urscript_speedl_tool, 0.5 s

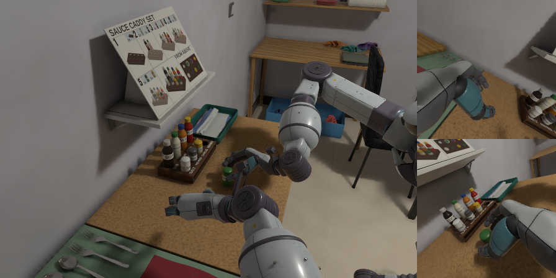R 76 704 894, -83 55 -5, -6 0 100, 56, tips 21 19 153, 30 96 154, 5 96 154. L -53 623 656, -20 61 76, 97 -1 26, 56, tips 22 -20 153, 30 -96 154, 6 -96 155. Base. Camera 768, 0 53 85, 100 0 0

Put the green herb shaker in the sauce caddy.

speedl(in_tool([-0.002, 0.000, 0.009, 0.00, 0.00, 0.00]), a=5) # right
rq_move(146) # right
set_thumb([0.000, 0.011, 0.000]) # right
set_index([0.000, -0.006, 0.000]) # right
set_middle([0.002, -0.004, 0.000]) # right
speedl(in_tool([0.000, 0.000, 0.000, 0.00, 0.00, 0.00]), a=5) # left
rq_move(136) # left
set_thumb([0.000, 0.000, 0.000]) # left
set_index([0.000, 0.000, 0.000]) # left
set_middle([0.000, 0.000, 0.000]) # left
set_base([0.000, 0.000, 0.000])
